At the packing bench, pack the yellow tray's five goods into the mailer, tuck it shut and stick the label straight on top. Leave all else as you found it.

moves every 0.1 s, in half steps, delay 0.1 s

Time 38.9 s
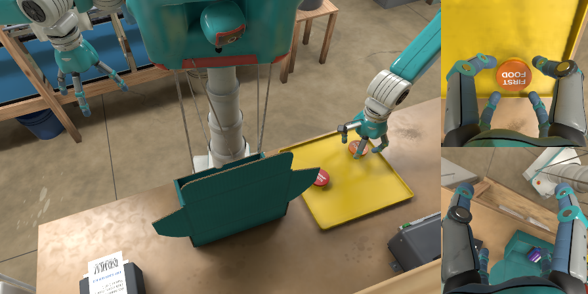C554 R420616384500600501600500502126t500427623i572500623m500572623r428500623e355576411 L590679379500600500410499544067t500540624i540500623m500460623r460500623e636588423

hold
hold
Lt500495499i496500500m500504500r504500500
Lt500487499i488500500m500512500r512500500
hold
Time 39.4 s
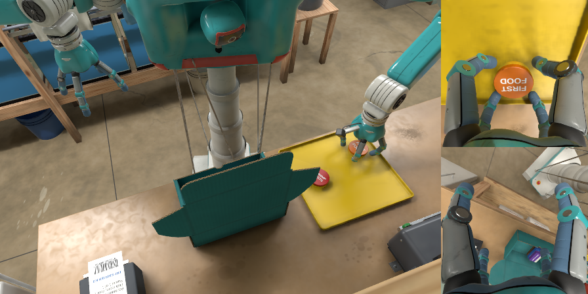C554 R420616384500600501600500502126t500427623i572500623m500572623r428500623e355576411 L590681379500600500410500544063t500538623i539500623m500461623r461500623e636589423

Lt500497500i497500500m500503500r503500500
Lt500497499i495500499m500506499r505500499
Lt500493498i490500497m500511497r510500497
Lt500491497i487500496m500514496r513500496
hold
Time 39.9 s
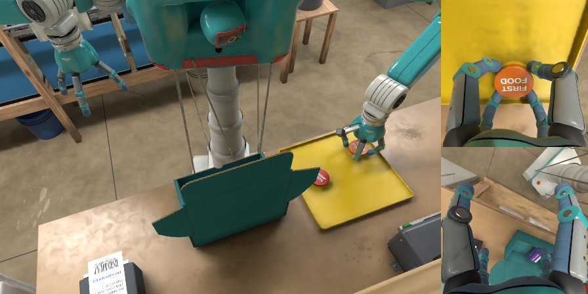C554 R420616384500600501600500502126t500427623i572500623m500572623r428500623e355576411 L590680379500600500410500544049t500531623i532500623m500468623r469500623e636589423

hold
Lr511500497
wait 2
L494472499
L485446495e500472496
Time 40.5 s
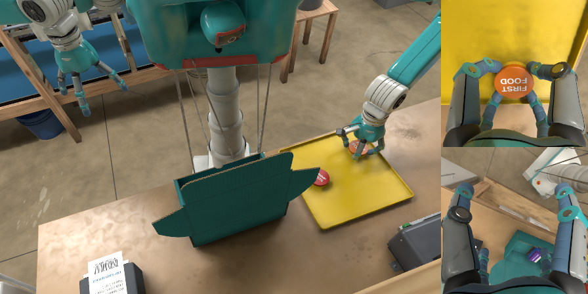C554 R420616384500600501600500502126t500427623i572500623m500572623r428500623e355576411 L590680379500600500410500544049t500530623i531500623m500468623r469500623e636589423

L462434483
R499498502 L435436474
L413450463
L401464457
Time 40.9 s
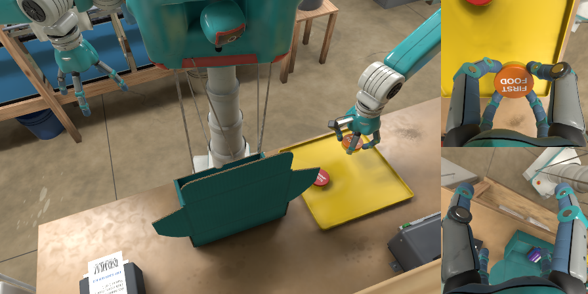C554 R420616384500600501600500502126t500427623i572500623m500572623r428500623e355576411 L577666373500600500410500544049t500530623i531500623m500468623r469500623e632586415

L395470456
L395470456e431514409
L393470455
L394472453
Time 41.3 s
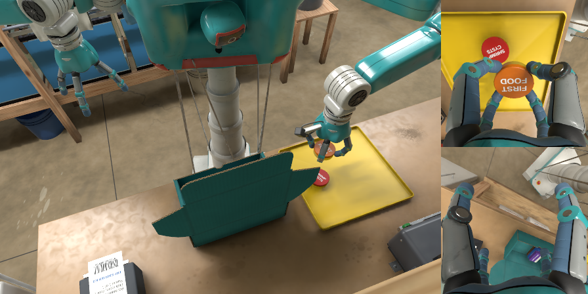C554 R420617384500600501600500502126t500427623i572500623m500572623r428500623e355576411 L553660363500600500410500544049t500530623i531500623m500468623r469500623e618590396

L394478453
L395484451
L393488450
L393492450
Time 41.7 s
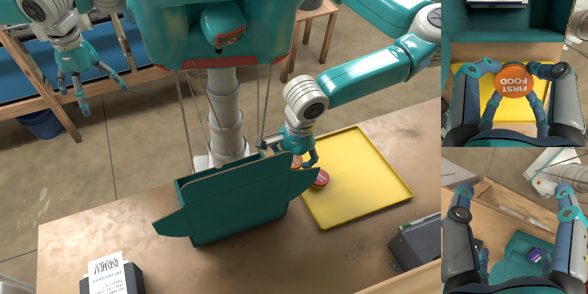C554 R420616384500600501600500502126t500427623i572500623m500572623r428500623e355576411 L533657354500600501410500544049t500530623i531500623m500468623r469500623e603592384

L394496449
L394496449
L394496449
L396500449497500501500
